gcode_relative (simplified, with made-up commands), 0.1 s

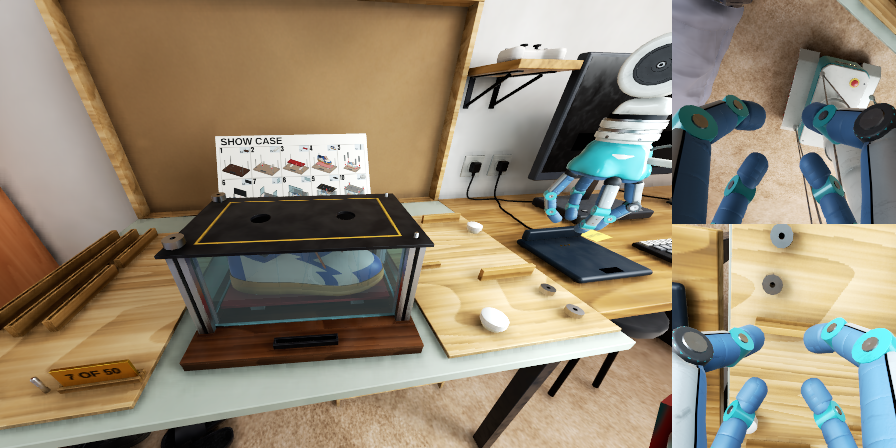R 224 -576 173, 0 0 -100, 87 49 0, 36, tips 0 -25 124, 25 0 123, 0 25 123, -24 0 123. L 364 333 312, 1 0 -100, 84 -53 1, 34, tips 0 24 123, 24 0 123, 0 -24 123, -23 0 123. Base. Head -32 29. Camera 153 -48 350, 74 -47 -48, -53 -85 0

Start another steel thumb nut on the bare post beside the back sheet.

T1 G91 G1 X-2.4 Y-3.4 Z-19.0 A-0.3 B-0.1 C0.6 S36.0
T2 G91 G1 X0.0 Y0.0 Z0.0 A0.0 B0.0 C0.0 S34.3
